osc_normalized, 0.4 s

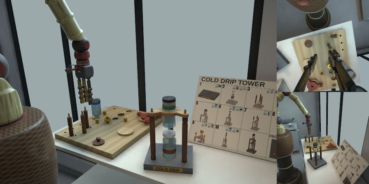R 452 105 1026, 0 -1 -100, -4 100 -1, 42. Base. Camera -122 -916 1403, 64 71 -29, 73 -68 -4

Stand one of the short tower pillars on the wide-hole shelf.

[-0.082, 0.229, -0.164, 0.009, -0.001, 0.063, 0.36, 0.000, 0.000, 0.000]
